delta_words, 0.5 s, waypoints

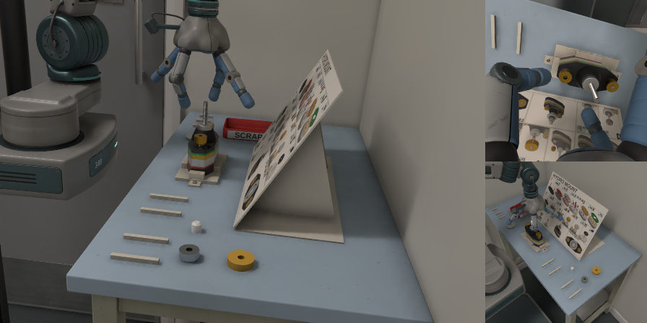R -69 253 974, 0 100 0, 60 0 80, 65, tips 0 -39 158, 124 0 138, 0 44 158, -124 0 138. Base. Camera 430, 3 37 93, 100 -7 0

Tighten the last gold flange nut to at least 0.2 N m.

R right 6 down 29 ccw 9 close 40t500517499i500500500m500477499r500500500 B500500500
